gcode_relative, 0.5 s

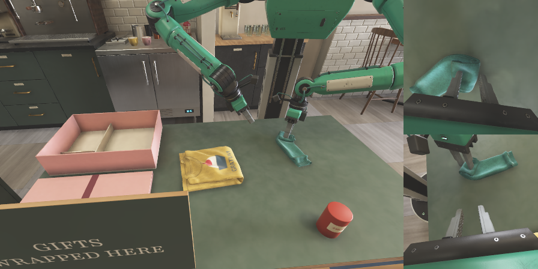R 440 -176 120, -17 55 -82, 96 29 -1, 30. L 385 1 22, 19 -9 -98, -90 37 -21, 34. Base. Camera 1126 -216 541, -77 -18 -61, -22 98 -2

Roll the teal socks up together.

T2 G91 G1 X6.3 Y-3.1 Z-0.1 A-1.6 B-4.9 C0.1 S27.1
